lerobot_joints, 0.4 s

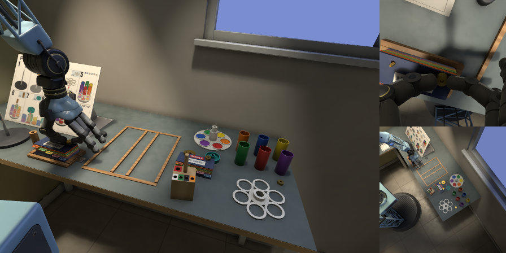R joints -37 49 -27 115 45 27 66, 627 155 851, 1 -2 -100, 3 -100 2, 13, tips 0 -21 157, 30 101 174, 0 16 159, -30 100 174. Torso joints 581. Camera 55 -239 1268, 88 -4 -48, 1 -100 9
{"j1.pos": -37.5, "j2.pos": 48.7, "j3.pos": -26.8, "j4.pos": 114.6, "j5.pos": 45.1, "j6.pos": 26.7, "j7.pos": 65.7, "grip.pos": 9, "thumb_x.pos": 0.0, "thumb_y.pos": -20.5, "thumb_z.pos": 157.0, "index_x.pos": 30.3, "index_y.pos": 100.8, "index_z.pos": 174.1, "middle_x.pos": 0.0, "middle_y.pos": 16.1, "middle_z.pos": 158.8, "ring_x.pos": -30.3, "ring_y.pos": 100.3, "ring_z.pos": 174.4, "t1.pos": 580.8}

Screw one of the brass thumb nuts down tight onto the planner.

{"j1.pos": -43.1, "j2.pos": 51.7, "j3.pos": -33.9, "j4.pos": 114.3, "j5.pos": 54.3, "j6.pos": 31.2, "j7.pos": 89.9, "grip.pos": 0, "thumb_x.pos": 0.0, "thumb_y.pos": -8.9, "thumb_z.pos": 151.9, "index_x.pos": 30.3, "index_y.pos": 99.3, "index_z.pos": 175.0, "middle_x.pos": 0.0, "middle_y.pos": -0.7, "middle_z.pos": 149.8, "ring_x.pos": -30.3, "ring_y.pos": 98.7, "ring_z.pos": 175.3, "t1.pos": 579.7}
